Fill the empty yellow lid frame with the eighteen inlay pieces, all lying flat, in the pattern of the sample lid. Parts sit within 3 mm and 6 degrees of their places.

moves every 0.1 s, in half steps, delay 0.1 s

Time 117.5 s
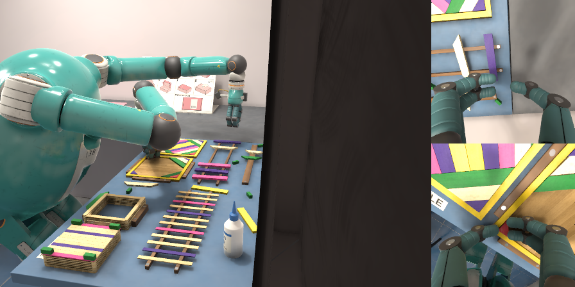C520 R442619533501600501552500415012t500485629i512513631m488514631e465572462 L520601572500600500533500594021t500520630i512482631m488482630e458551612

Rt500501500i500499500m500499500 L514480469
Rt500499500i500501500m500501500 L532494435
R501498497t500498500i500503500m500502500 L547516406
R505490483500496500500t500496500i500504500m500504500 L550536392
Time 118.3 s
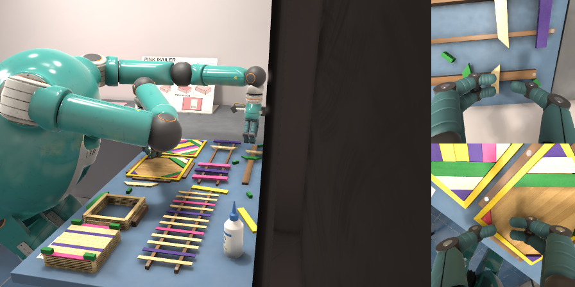C520 R445614522501600501562500421019t500481629i512518631m488518631e467570454 L534609543499600500533500594021t500520630i512482631m488482630e469554582

R532478376498462501500e486458362 L507518485
R531480378498464501500
R531482380498464501500 L500502500499500498500
R532486378498464501500
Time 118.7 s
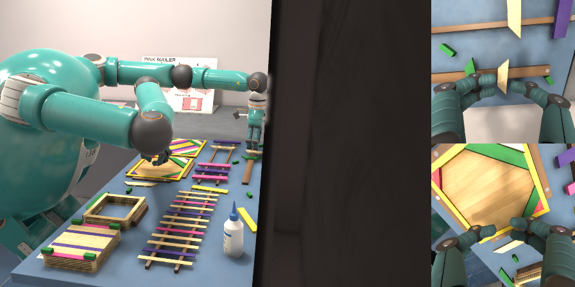C520 R452610495501600501581500441020t500481629i512518631m488518631e465561425 L535612539500600500533500594021t500520630i512482631m488482630e470555575

R532488378498464501500
R532488378498464501500
R532488376497462499500
R532488376499462498500
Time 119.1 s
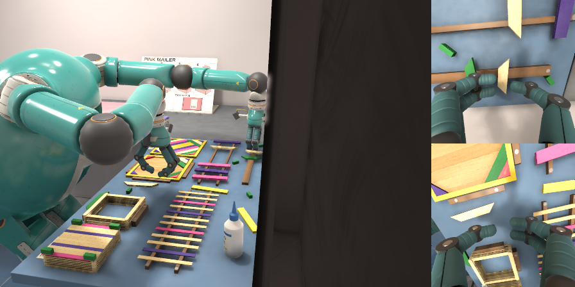C520 R459607469500600501593500464020t500481629i512518631m488518631e449554398 L535612539500600500533500594021t500520630i512482631m488482630e470555576

R532490378498462501500
R534490377498462501500
R533490380497462499500
R534490375497462499500
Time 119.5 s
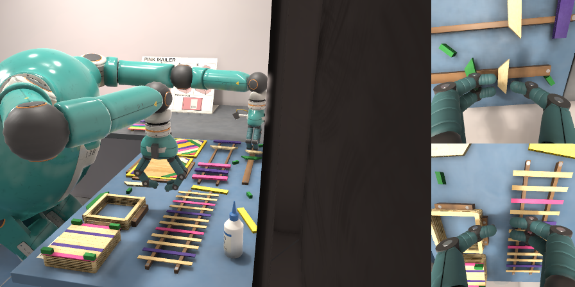C520 R466605442500600501600500491020t500481629i512518631m488518631e428545380 L535612539500600500533500594021t500520630i512482631m488482630e470555576

R534492375497462499500
R532494378500462500500
R533494380500462500500
R534494375497462499500
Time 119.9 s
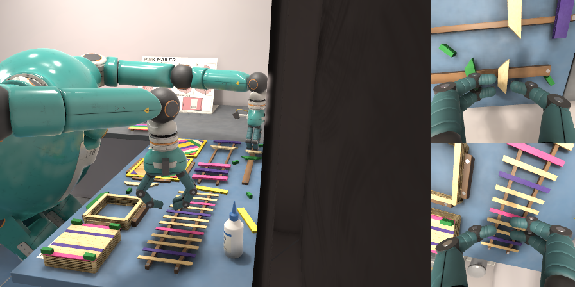C520 R473603415500600501598500518020t500481629i512518631m488518631e412536375 L535612539500600500533500594021t500520630i512482631m488482630e470555576

R532496382497462499500
R526500401497468499500
R522502424497476499500
R513504455498486501500
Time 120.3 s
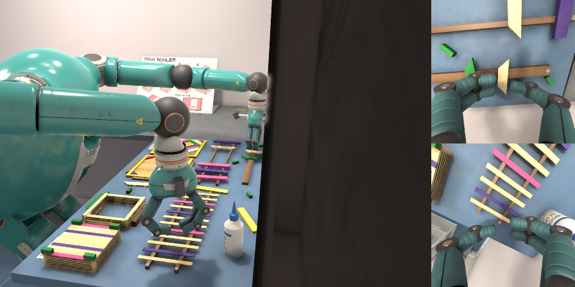C520 R479603392500600500591500542020t500481629i512518631m488518631e407533374 L535612539500600500533500594021t500520630i512482631m488482630e470555576

R505504479500492500500
R502504493
hold
hold
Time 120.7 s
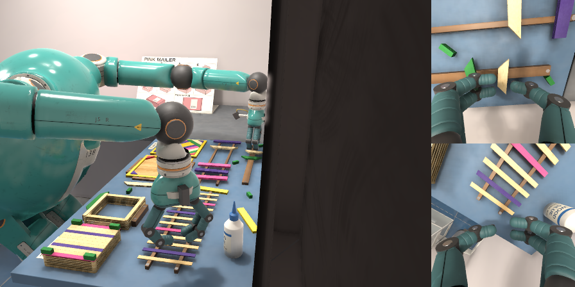C520 R481603387500600500589500546020t500481629i512518631m488518631e408533374 L535612539500600500533500594021t500520630i512482631m488482630e470555576

hold
L502506499
L501514497
L499518498
L499516498
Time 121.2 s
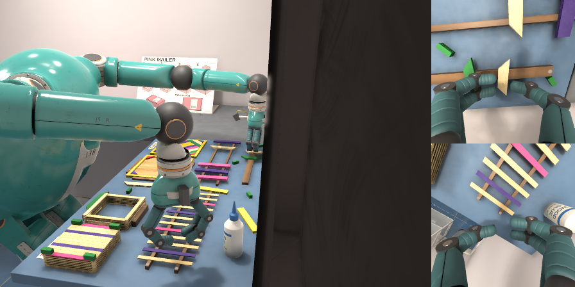C520 R481603388500600500589500546020t500481629i512518631m488518631e408533374 L535614539500600500533500594021t500520630i512482631m488482630e470556575

L500512500
L500508500
hold
hold
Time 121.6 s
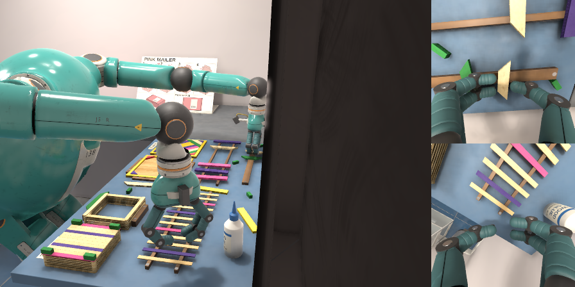C520 R481603388500600500589500546020t500481629i512518631m488518631e408533374 L535616539500600500533500594021t500520630i512482631m488482630e470557575

hold
Lt500494499i500505500m500505500
hold
Lt500495500i500505500m500505500
Lt500497500i500505500m500505500
Lt500501499i500501499m500501499
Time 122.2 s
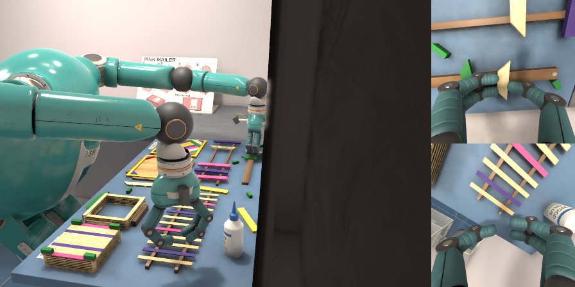C520 R481603388500600500589500546020t500481629i512518631m488518631e408533374 L535616539500600500533500594012t500515630i512486631m488486631e470557575

Lt500499497i500502498m500502498
L495494498500502500500t500498497
L482482492500504500500t500496498i500502499
L457474481500508500500
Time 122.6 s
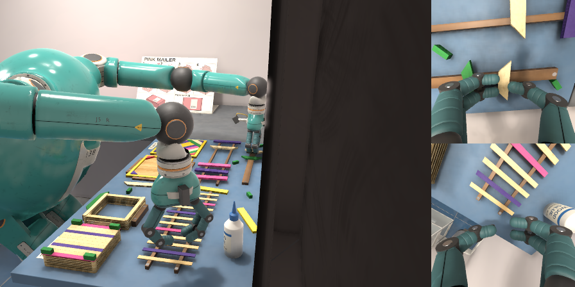C520 R481604388500600500589500546020t500481629i512518631m488518631e408533374 L535615539500600500534500594012t500516629i512487630m488487630e470557575

L425476470500514500500t500497499
L404480463500520500500i500503499m500503499
L391484458499522503500
L387490453499522503500
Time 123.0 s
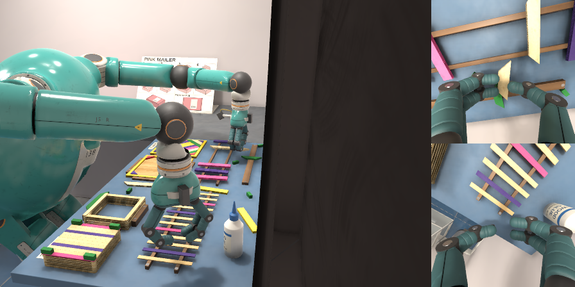C520 R481603388500600500589500546020t500481629i512518631m488518631e408533374 L518610532501600500545499589012t500515629i512487631m488486630e468557586

L385496452501522502500
L385498452501522502500
L386500454499522503500e499504503
L386500454499522503500
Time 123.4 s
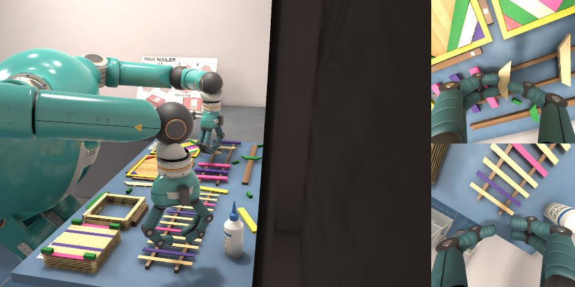C520 R481603388500600500589500546020t500481629i512518631m488518631e408533374 L494609522501600500559499581012t500515629i512487631m488487630e467559591

L385502452499522503500
L385504452501522502500
L387504453500522500500
L387506453498522501500
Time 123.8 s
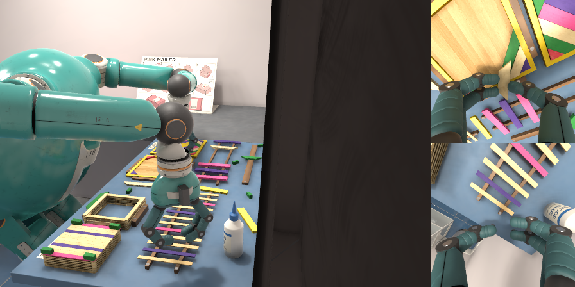C520 R481603388500600500589500546020t500481629i512518631m488518631e408533374 L469610513501600501571499570012t500515629i512487631m488487630e467560587

L386510454499522503500
L395512457501520502500
L415514465501516502500
L441514477501512502500
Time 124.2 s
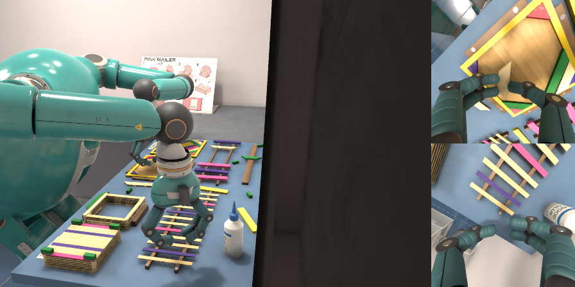C520 R481603388500600500589500546020t500481629i512518631m488518631e408533374 L446612503501600500581499558012t500515629i512487631m488487630e469564575

L468512488
L485508495
hold
hold
